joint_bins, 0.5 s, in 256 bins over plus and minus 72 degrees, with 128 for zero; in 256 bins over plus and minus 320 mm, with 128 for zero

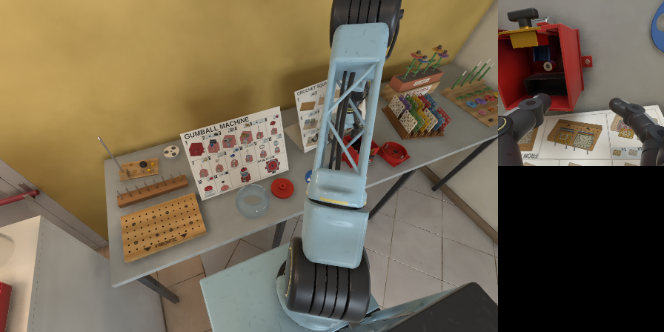R joints 31 47 -16 98 6 31 -128, 565 -516 110, -3 -16 -99, 15 98 -17, 80, tips 0 -53 176, 30 125 157, 0 50 178, -30 122 159. Torso joints 627. Base. Camera 9 175 920, 56 -23 -80, -38 -93 0

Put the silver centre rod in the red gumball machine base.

115 110 122 138 125 137 136 80 128 135 128 128 128 128 128 121 128 128 128 129 127 128 128 128
